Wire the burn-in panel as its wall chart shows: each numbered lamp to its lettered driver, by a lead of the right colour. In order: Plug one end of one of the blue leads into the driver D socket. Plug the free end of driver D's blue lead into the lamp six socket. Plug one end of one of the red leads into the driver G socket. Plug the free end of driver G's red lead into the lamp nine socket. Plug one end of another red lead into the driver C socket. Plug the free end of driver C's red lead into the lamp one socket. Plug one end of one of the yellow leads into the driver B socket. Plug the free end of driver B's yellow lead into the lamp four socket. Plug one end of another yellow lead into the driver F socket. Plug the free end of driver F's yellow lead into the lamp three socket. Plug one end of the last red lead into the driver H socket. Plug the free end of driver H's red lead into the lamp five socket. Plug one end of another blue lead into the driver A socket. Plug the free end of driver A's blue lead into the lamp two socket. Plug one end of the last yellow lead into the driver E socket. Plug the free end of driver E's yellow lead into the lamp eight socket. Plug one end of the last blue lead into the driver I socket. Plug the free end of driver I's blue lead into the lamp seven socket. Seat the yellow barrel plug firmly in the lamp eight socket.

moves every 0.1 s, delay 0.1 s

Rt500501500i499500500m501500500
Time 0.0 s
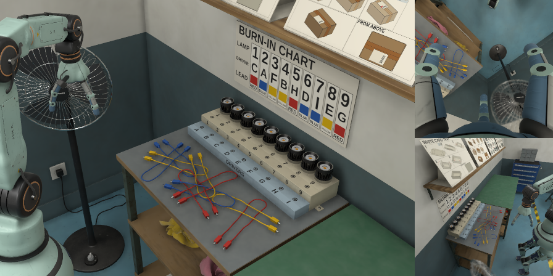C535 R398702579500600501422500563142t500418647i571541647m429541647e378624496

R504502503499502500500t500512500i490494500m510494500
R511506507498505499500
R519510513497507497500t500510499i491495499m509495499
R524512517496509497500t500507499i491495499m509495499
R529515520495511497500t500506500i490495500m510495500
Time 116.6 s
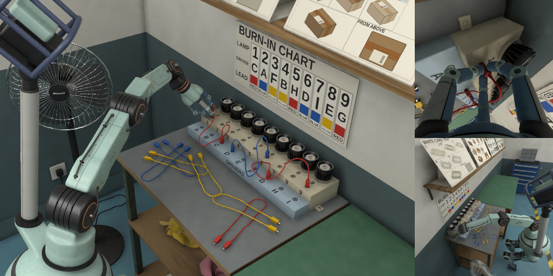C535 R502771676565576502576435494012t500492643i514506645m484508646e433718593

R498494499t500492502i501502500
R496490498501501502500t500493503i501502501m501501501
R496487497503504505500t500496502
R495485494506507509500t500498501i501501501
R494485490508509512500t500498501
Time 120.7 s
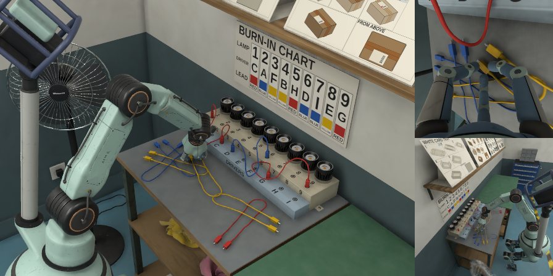C535 R484789626486585550522552417019t500482646i515508646m485509647e444680550

Rm499500500
hold
Rt500505500i496498500m504498500
hold
Rt500505500i496498500
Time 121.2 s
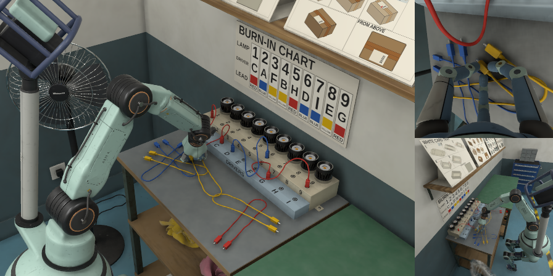C535 R484790626486585550522552417015t500486646i514507647m486507647e444680550

Rt500505500i500501500m500501500
Rt500505500
Rt500505500i500501499
Rt500505500
Rt500505497i491495496m509496496
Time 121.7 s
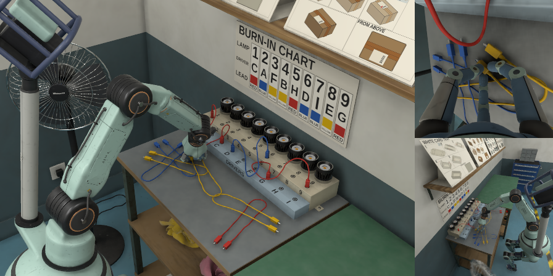C535 R484790626486585550522552417011t500492647i515508647m486507647e444680550

Rt500505497i490494496
hold
Rt500505498i490495496m509496496
Rt500505497i489495495m510496495
Rt500506497i488494494m512495495
Rt500507496i487494493m513495494
hold
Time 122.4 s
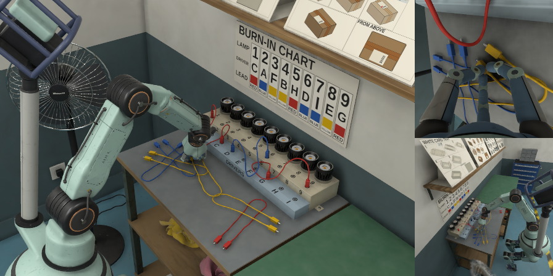C535 R484789626486585550522552417006t500494645i512506647m487505646e444680550

Rt500502498i491496495m509497495
Rt500493500i498500498m502501498
Rt500488502i502503500m498504500
Rt500488502i503504500m497504500
Ri503504501m498504501
